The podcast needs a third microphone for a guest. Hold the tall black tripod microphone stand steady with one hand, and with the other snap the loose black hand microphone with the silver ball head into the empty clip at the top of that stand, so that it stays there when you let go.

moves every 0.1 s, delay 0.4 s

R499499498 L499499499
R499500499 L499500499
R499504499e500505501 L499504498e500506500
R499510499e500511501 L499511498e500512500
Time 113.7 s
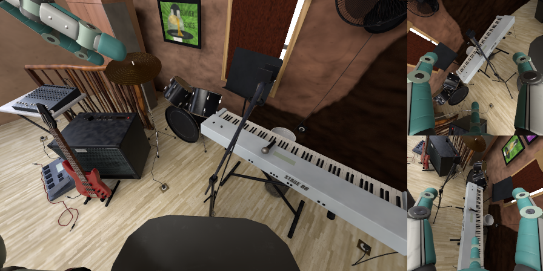C545 R610494289458556571583492555142t500418647i571541647m429541647e640518208 L472503305572557540540512409142t500582647i571459647m429459647e379518286

R499518498e500519500 L499519498e500520500
R499525498e500526500 L499525499e500527501
R499531498e501532501 L499531499e499532501
R499534498e502535502 L499534499e499534500
R499533498e502535502 L499534499e499534500
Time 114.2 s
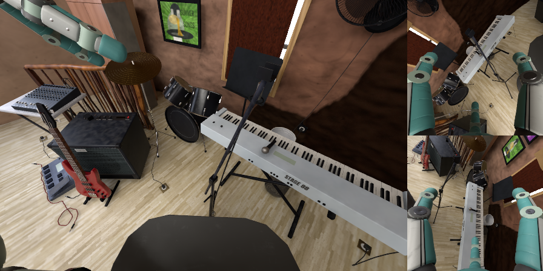C545 R611494289458556571583492555142t500418647i571541647m429541647e640519208 L472504305572558540540512409142t500582647i571459647m429459647e379518286

R499531499e501532501 L499531498e499532500
R499528499e500528500 L499528498e500530501
R499526499e499526500 L499526498e501528501
R498526498e499527500 L499526498e501529501
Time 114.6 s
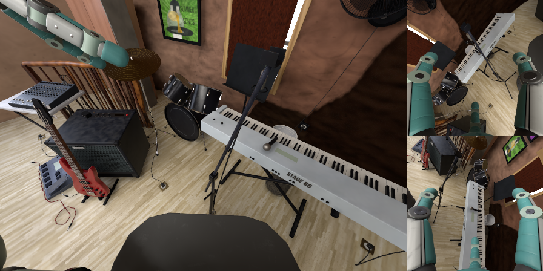C545 R611495289458556571583492555142t500418647i571541647m429541647e641520208 L472505305572557540540512409142t500582647i571459647m429459647e379519286

R499527498e499528500 L499528499e501530500
R499530498e500531501 L499530499e500532500
R499530499e500531500 L499531499e500532500
R499530499e500531501 L499530499e500531500
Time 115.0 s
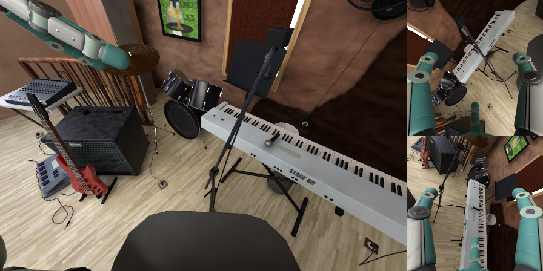C545 R611495289458556571583492555142t500418647i571541647m429541647e641520208 L472505305572557540540512409142t500582647i571459647m429459647e379519286

R499529499e500530500 L499530499e500531501
R499528498e500529500 L499528498e500530501
R499527498e500528500 L499527498e500529501
R499526498e500527500 L499526498e500528500
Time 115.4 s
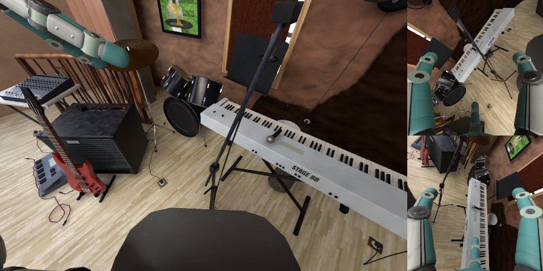C545 R611495289458556571583492555142t500418647i571541647m429541647e641520208 L472505305572557540540512409142t500582647i571459647m429459647e379519286

R499526499e500527501 L499526499e500528500
R499526499e499526500 L499526499e500528500
R499523499e498523500 L499523499e502527501
R499518499e497518499 L499518499e502522501
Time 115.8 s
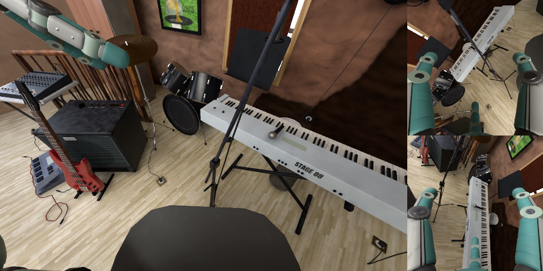C545 R611495289458556571583492555142t500418647i571541647m429541647e641520208 L472505305572557540540512409142t500582647i571459647m429459647e379519286

L499511499
R499504498
L499501498
hold
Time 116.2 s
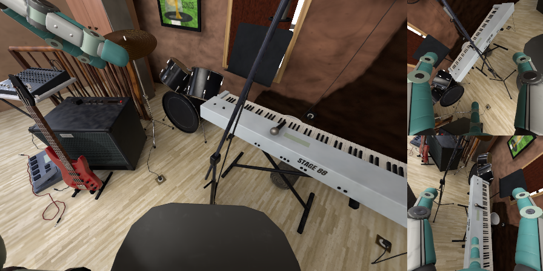C545 R611494289458556571583492555142t500418647i571541647m429541647e640519208 L472504305572558540540512409142t500582647i571459647m429459647e379518286

R499500499
hold
hold
R499504502500502501500t500506500i495497500m505497500 L500503500t500494500i495503500m505503500
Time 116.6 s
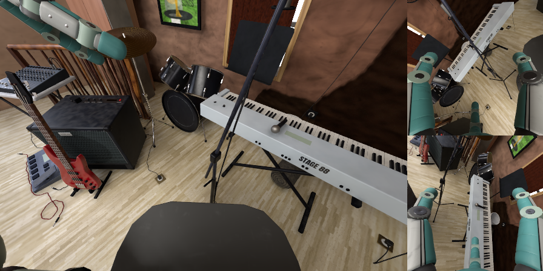C545 R611494289458556571583492555142t500418647i571541647m429541647e640518208 L472503305572557540540512409142t500582647i571459647m429459647e380518286

R498509506499504503500t500512500i490494500m510494500 L501506501500500499500t500488500i489506500m511506500
R498517512498508506500t500511500i490494500m510494500 L502509502t500488500i490506500m510506500
R497524518497511509500t500509499i491495499m509495499 L503510503t500491500i491505500m509505500
R497532524497514512500t500506500i491495500m509495500 L504513504501501499500t500494500i490506500m509506500
R497538529496517515500t500505500i490495500m510495500 L506516505501501498500t500495500i490506500m510506500
R496542532496519516500t500506500i490494500m510494500 L507519506t500495500i490506500m510506500
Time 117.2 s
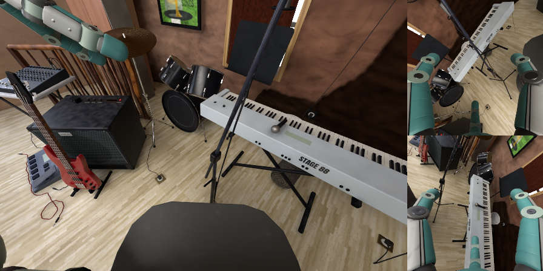C545 R611495290459556572584493553131t500427647i563537647m437537647e641520209 L472504305572557540540512409130t500573647i563463647m437463647e379519287

R495543534496520516500t500507500i490494500m510494500e510537519 L507521507500500498500t500494500i490506500m510505500
R494543534496520516500t500508500i490494500m510494500 L507524508500500498500t500493500i490506500m510505500
R495543533495520516500t500508500i491495500m509495500 L508526509501501497500t500492500i490506500m510506500
R495544532495520517500t500508500i496498500m504498500 L509528510501501497500t500491500i490506500m510506500
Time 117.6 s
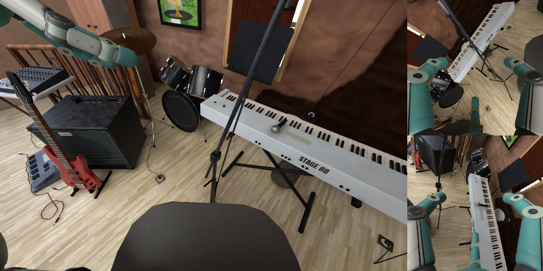C545 R610505298463554576592507540109t500435647i552531647m448531647e645532215 L474509307573556540540512409107t500565647i552470647m448470647e379522288

R496544533495520517500t500508500i496498500m504498500 L510530511501501497500t500491500i496502500m509505500
R496544534495520517500t500509500i498499500m502499500 L511531512501501497500t500491500i495502500m505503500
R496544534495520517500t500499500i496497500m504497500 L511532513501501497500t500491500i496502500m503502500
R495545534495520517500t500503500i492495499m508495499 L511532512501501497500t500500499i498501499m502501499
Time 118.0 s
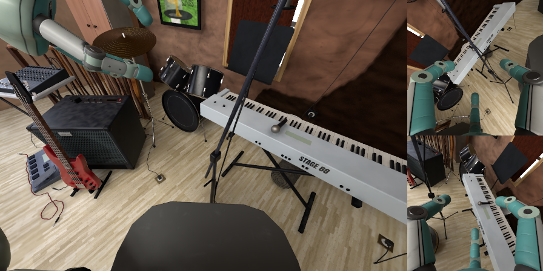C545 R609518309471552580595524519085t500444647i541524647m459524647e646538216 L477516310574554539540512409084t500556647i541477647m459476647e378528289

R495544534496520517500i499499500m501499500 L510532512501501497500t500496499i493504498m507504498
R496544534496520517500t500507499i496498499m504498499 L510532511t500496500i499501500m501500500
R496543534496520517500t500503500i504502500m496502500 L510532510501500497500
R496543534495520517500 L511532510501500497500t500495500
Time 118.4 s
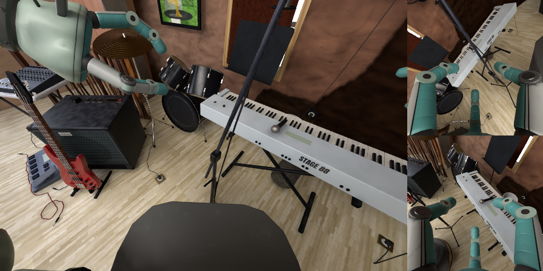C545 R608532320479552583591542497076t500451647i538522647m462522647e647539218 L480526314576551539539511409068t500545647i535479647m465480647e378535291

R496543534495520517500 L511532509501501497500t500498500i497502500m502501500
R496543534495520516500 L511532509501501497500t500498500i501500500m499500500
R496544534496521516500i501501500m499501500 L510532508
R496544534496521516500 L510533507500501497500i502499500
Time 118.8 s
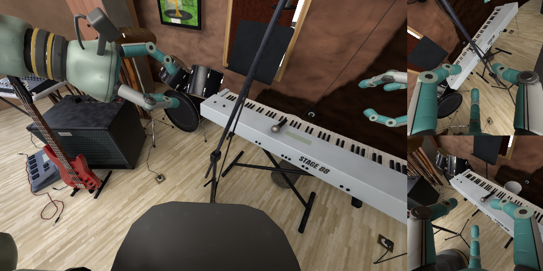C545 R608546331487553584579556477069t500456646i536521646m464521646e648542226 L484536318578549539539511409062t500542647i533481647m467481647e378543292

R496543534496521517500 L511533506
R496543535495520517500 L511533506501501497500
R496543535495520517500e489528544 L511533505501500497500
R496543535495520516500e486530544 L511534504501500497500
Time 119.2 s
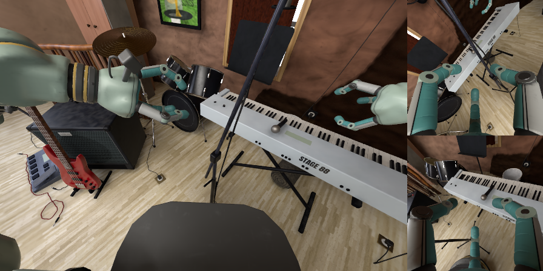C545 R607560342495556583561567458073t500455647i539522646m461522646e647549240 L488546321580546539539510408061t500539647i533481647m467481647e378551293

R496543534496520516500e484530541 L510534503501501497500
R496543534496520516500e482530540 L510533502
R496543535496520516500 L510531502501501498500
R496544535495520516500 L509528501501500498500
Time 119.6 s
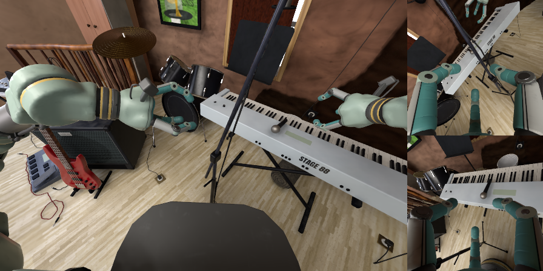C545 R606574353502560580537574443074t500455647i539522646m461522646e644558253 L491556323581544538538510408062t500539647i534481647m467481647e379559293

R496543535495520516500 L508525500500500498500
R496543535495520517500 L507522499500500498500
R496543534495520517500 L507520499500501498500
R497543534496520517500 L506517499
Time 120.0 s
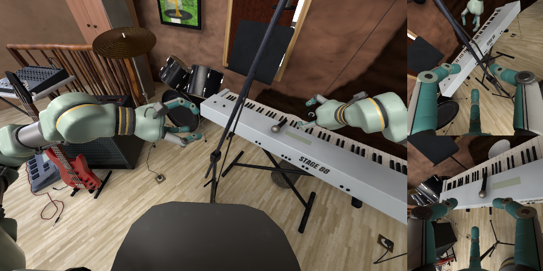C545 R605588364508565576511575435074t500455647i539522646m461522646e639567265 L495567324583541538537510408062t500539647i534481647m467481647e381568293

R497542534496520516500 L505515498501500498500
R497538531496518514500e471518531 L504513498
R497533527496516512500e475511527 L504513498
R497526521497513510500e481503522 L504511498500501499500
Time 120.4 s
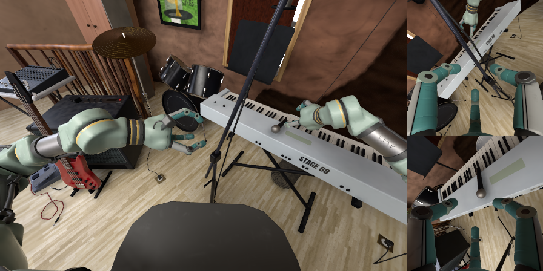C545 R604602375511571570483570431074t500455647i539522646m461522646e631576275 L497574324584540538537509408062t500539647i534481647m467481647e382574292

R498520517498510508500e485499519 L504509498
R499515513499508506500e488498515 L503508498500501499500
R499511510499506505500e491498511 L503507498
R499507506 L502505499
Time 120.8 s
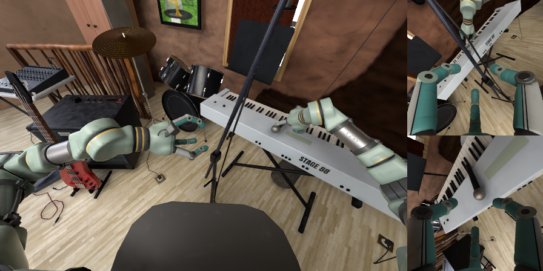C545 R604615384513576564460563433074t500455647i539522646m461522646e623581283 L499579324584538538538509408062t500539647i534481647m467481647e383578291

hold
hold
hold
hold
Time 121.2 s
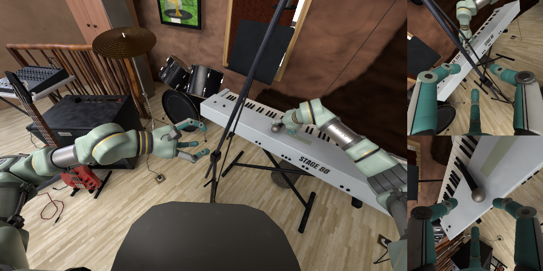C545 R603620389513578561450558436074t500455647i539522646m461522646e620580287 L500581324585537537537508407062t500539647i534481647m467481647e384580290

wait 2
R500497498 L500498498
R500496498
hold
L499498498
hold
